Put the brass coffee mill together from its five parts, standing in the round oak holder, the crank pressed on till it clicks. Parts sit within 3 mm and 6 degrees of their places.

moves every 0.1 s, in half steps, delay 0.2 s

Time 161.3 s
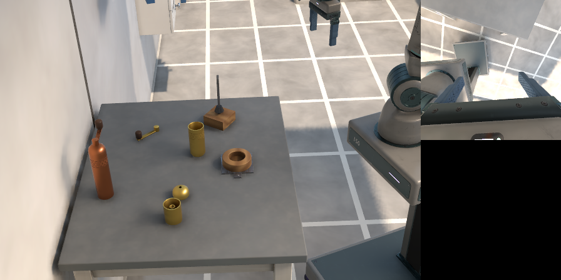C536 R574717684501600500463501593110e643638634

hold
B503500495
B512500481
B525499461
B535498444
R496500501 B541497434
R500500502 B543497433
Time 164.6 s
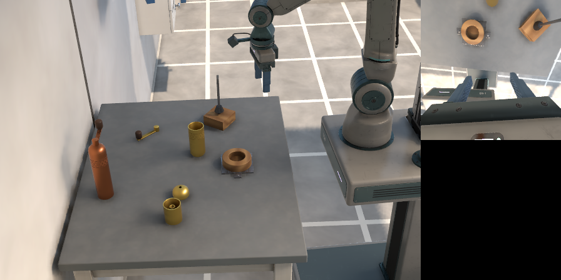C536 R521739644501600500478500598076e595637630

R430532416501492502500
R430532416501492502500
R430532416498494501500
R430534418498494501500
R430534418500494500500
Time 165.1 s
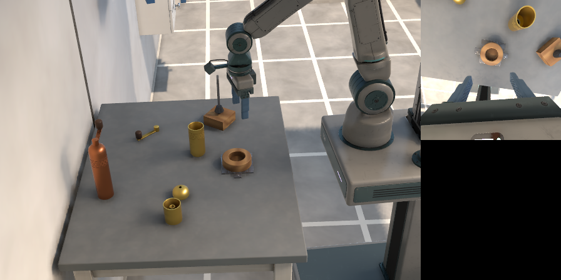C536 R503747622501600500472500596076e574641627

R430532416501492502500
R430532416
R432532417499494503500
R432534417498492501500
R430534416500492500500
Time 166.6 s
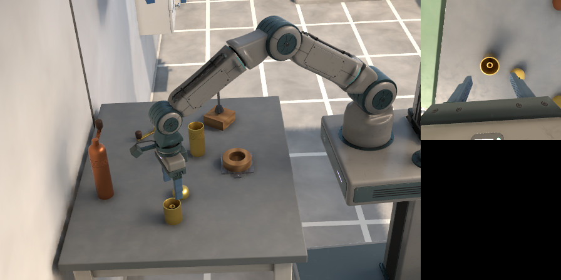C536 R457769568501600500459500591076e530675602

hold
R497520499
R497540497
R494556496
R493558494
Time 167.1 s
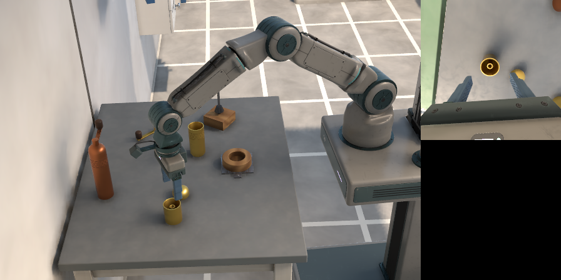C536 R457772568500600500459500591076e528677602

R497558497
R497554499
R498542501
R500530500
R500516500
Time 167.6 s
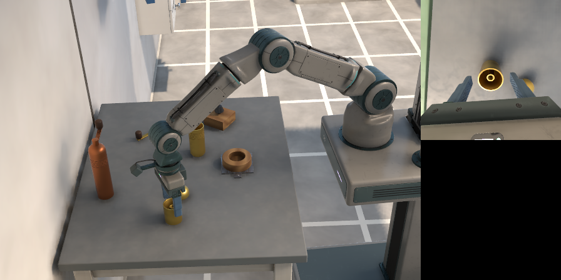C536 R455786567501600500459500591076e524684600

hold
hold
R500498500500500500460
R500498500500500500460
R500500500500500500460
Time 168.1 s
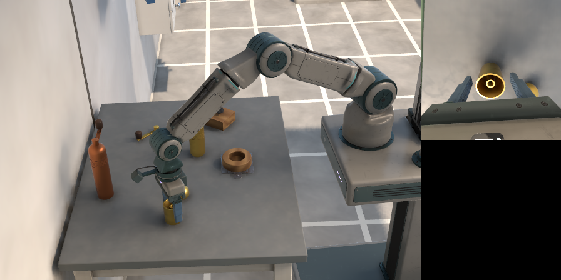C536 R455789567500600500459500591076e524685600

R500500500500500500490
R500500500500500500490
R500500500500500500490
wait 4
R505472507
R514448518
R534438547
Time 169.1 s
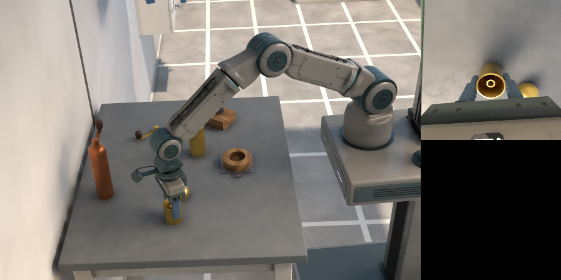C536 R456788567501600500459500591049e524684600

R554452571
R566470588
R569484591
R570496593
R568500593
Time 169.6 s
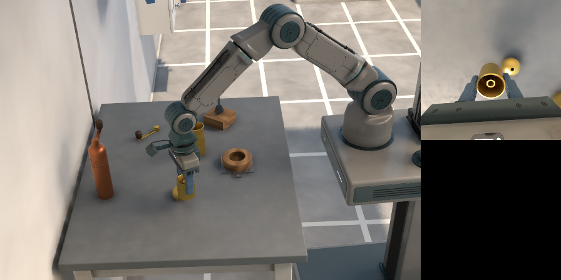C536 R469777584500600499459500591049e535666611

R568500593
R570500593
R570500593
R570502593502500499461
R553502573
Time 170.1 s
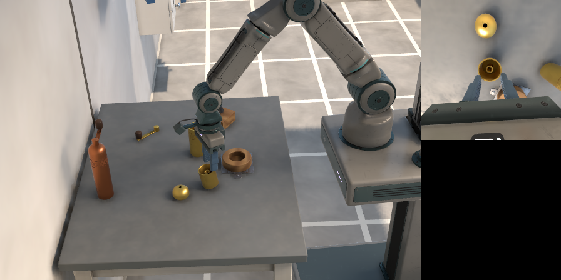C536 R487777608500600499459500591039e546655622

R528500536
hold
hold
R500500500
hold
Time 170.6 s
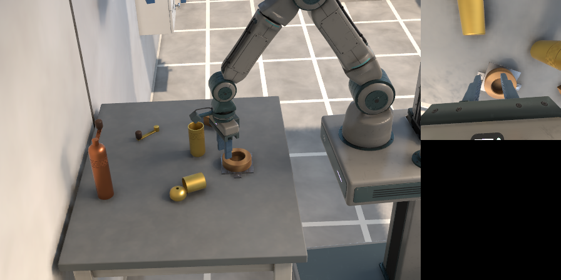C536 R494777617500600500458500591015e551652626

R500500500500500500540
R491500495502500495540
R479502485507500484540
R466504475511500474540
R459504467515500468536
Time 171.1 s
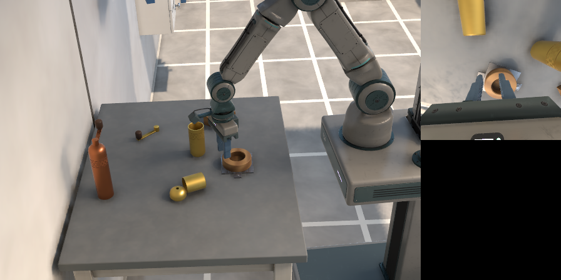C536 R492777616505600502459500591040e548653625

R454502467518502465500
R453502465517502463500
R453504463517500463500
R453502463517500463500
R453502463517500463500
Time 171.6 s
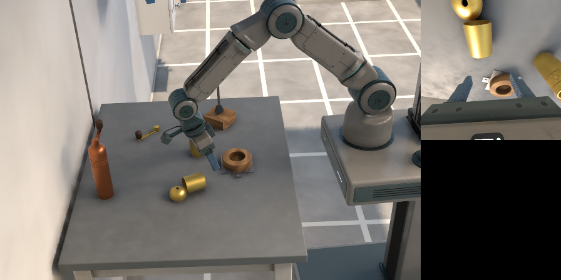C536 R480778607535592516459500591076e529671615

R453500465516502465500
R460500471514500471500
R469500478510500477500
R484502487507500484500
R494502496
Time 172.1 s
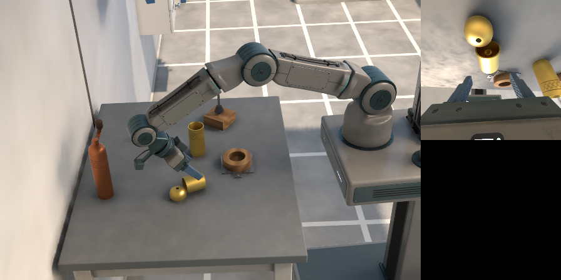C536 R469778599559576526459500591076e514701606

hold
hold
R501524502500504500500
R501548504500508500500
R501562504
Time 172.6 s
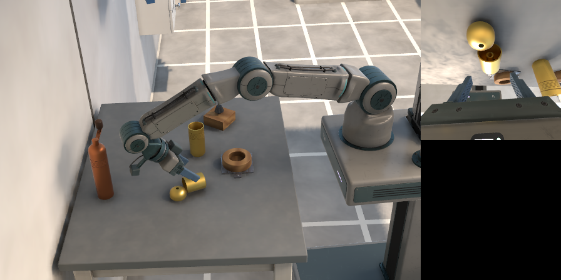C536 R469779599561574527460500592076e513706605

R499558503
R500548500
R500534500
R500516500
R500506500
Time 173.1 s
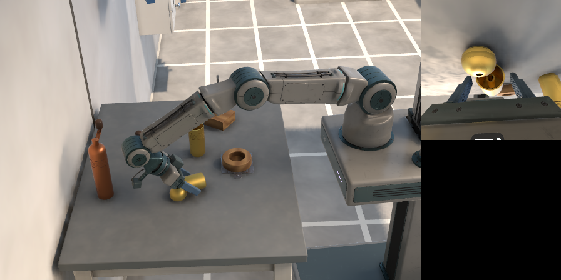C536 R469792599562574525463500593076e511714605

hold
R500500500500500500460
R500500500500500500460
R500500500500500500460
R500500500500500500460
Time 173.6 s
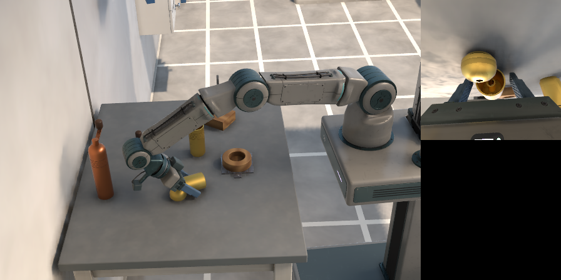C536 R469793599562574525463500593049e511714605

R500500500500500500490
R500500500500500500490
R500500500500500500490
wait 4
R501470502499500503500
R504444505497498508500
R512442514492494518500
R522466521487490527500
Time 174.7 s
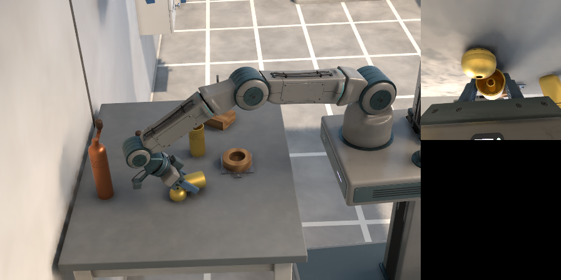C536 R469788599560576525462500593049e512708606

R526484526485488532500
R526488526484488535500
R526490526482488535500
R526490526481488533500
R526490526481486533500
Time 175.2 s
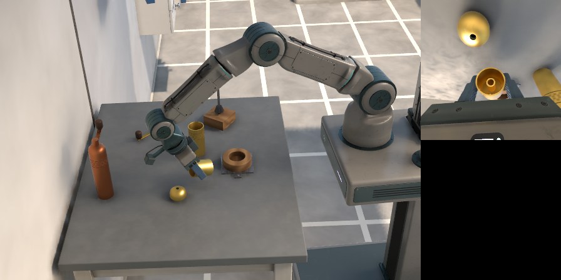C536 R475783605535592518453500588049e525678613

R525490524479486534500
R526488522479488532500
R527488524478488531500
R526488522478488531500
R527488524478488531500
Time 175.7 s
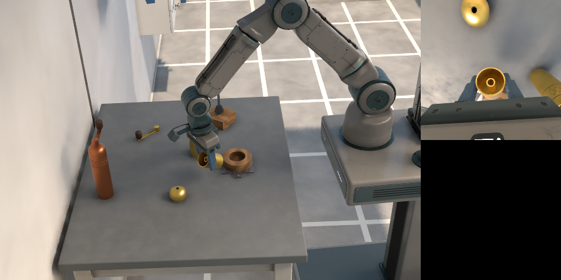C536 R482781611505600503444500583049e540659624

R527486524476488531500
R526486522475486529500
R525488520476488527500
R525488520477488524500
R525490518477490524500
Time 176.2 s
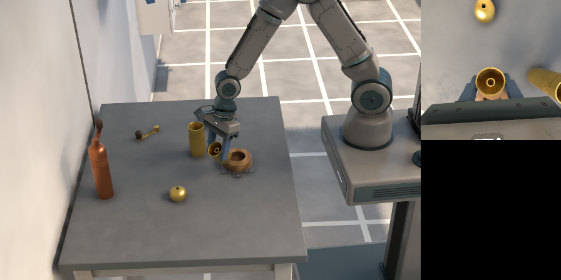C536 R489777617479596482435500576049e553651641

R523490519479490522500
R523490519478490520500
R525488518476488520500
R528486521473488524500
R531484522471488525500
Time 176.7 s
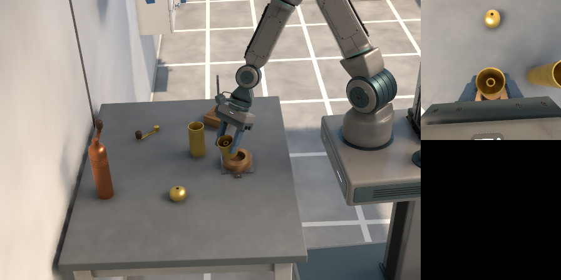C536 R495775621464585462428500569049e564655671

R531486522471488525500
R522504517478492520500
R513526510486496512500
R505528502
hold
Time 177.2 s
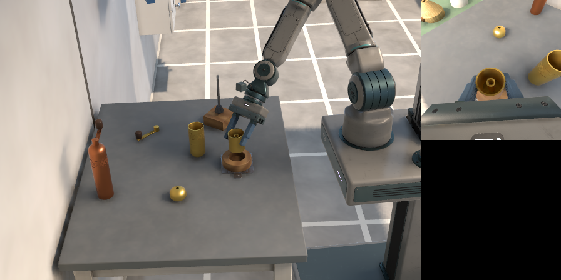C536 R501774625453567443423500563049e578677703

R502502499
hold
hold
R500502500
R499506498
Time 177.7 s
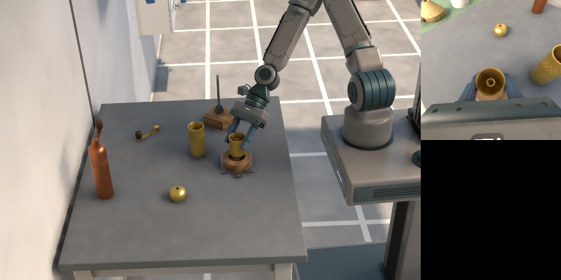C536 R501776625453567442423500563049e578679704

R499510496
R499510496
R499510498
R500510500
R500510500
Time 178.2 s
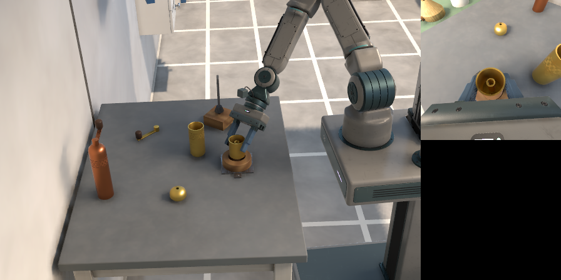C536 R501778624453567442423500563049e576680704

R500508500
R500510500
R503512501
R501496502
hold
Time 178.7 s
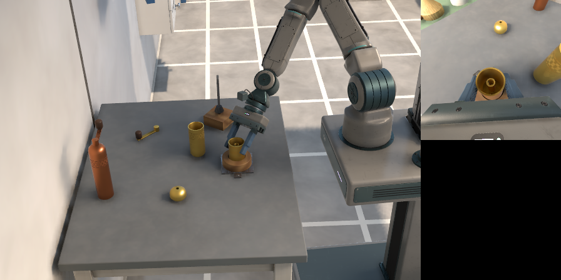C536 R501780624453566442423500563049e574683705

hold
hold
hold
hold
R503502501
R502506499
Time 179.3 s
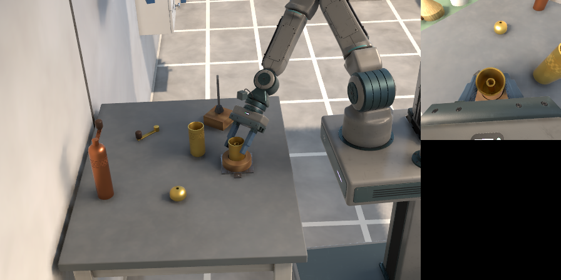C536 R501779624453567442423500563049e575682705

R502510499
R500498500
hold
hold
hold
hold
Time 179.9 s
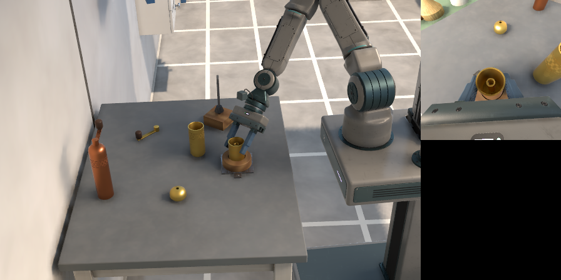C536 R501779624453567442423500563049e574681705

hold
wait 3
R499500498
R499504498
R500506500
R501508502
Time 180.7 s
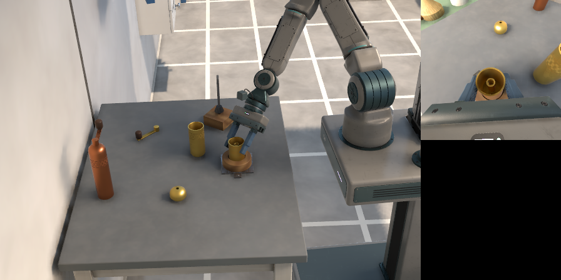C536 R500779624453567442423500563049e574682705

R500510500
R500510500
R500510500
R500510500
R500510500
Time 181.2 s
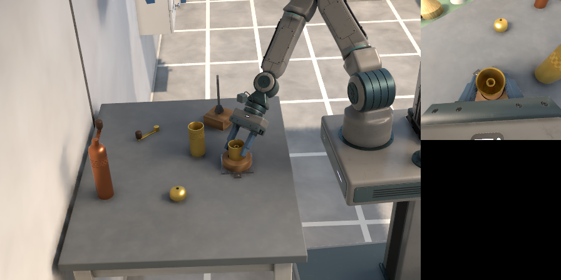C536 R501782624453567442423500563049e573684705

R500508500
hold
R500504500
hold
hold
R500504500501500497527
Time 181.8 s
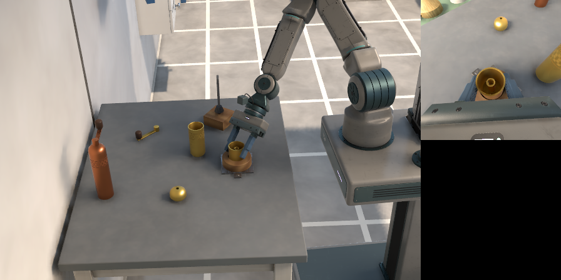C536 R501783624452566442423500563049e572685706

R500498500
R500476504
R500448511503498497500
R497428531510498492500
R489422554516498487500
R485428575523498482500
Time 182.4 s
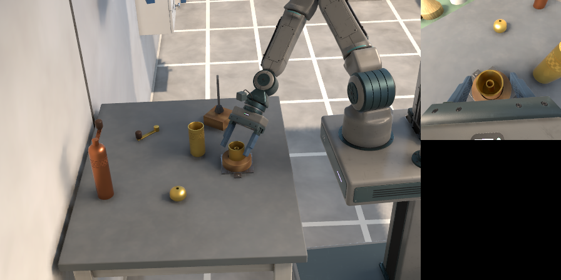C536 R501777626454568443422500563076e577675701

R484440588528496478500
R483448597530496477500
R482448600531496477464
R485448601531496477500
R484450599531496477500
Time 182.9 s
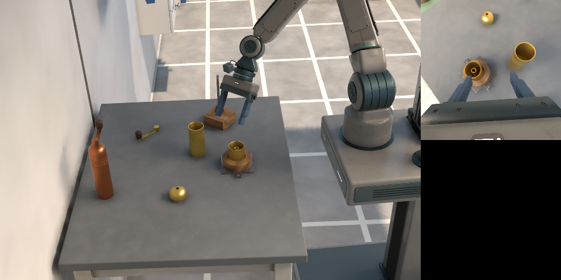C536 R497761647469586459421500561073e583654680

R483452602531496477500
R484454604531498477500
R482462604531498477500
R483472602530496479500
R485486586526496483500
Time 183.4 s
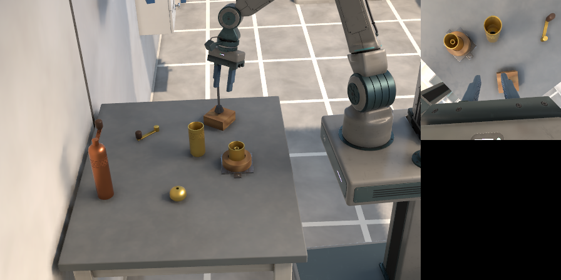C536 R493748672489598483419501558040e576651672

R489494565521498487500
R495500535
R498502512505500496500
R501502502
hold
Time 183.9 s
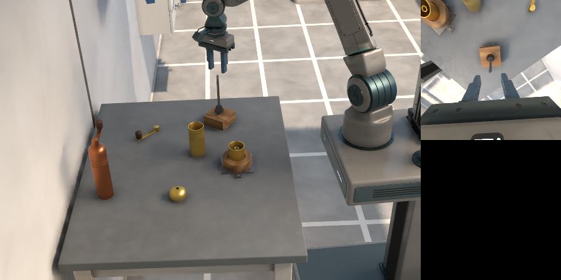C536 R490745689501600500418501557040e570654673

R500504500
R500520496500498500500
R501536491
R499548492499498503500
R500548496
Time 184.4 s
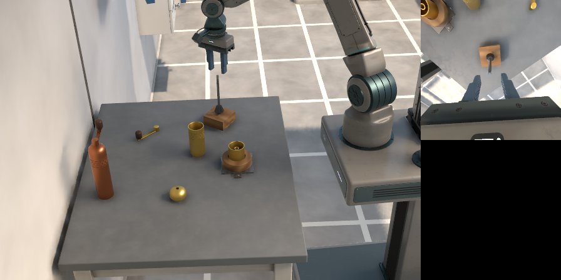C536 R490748688501600500417501556040e569655673

R500540500
R500528500
R500514500
hold
R500500500
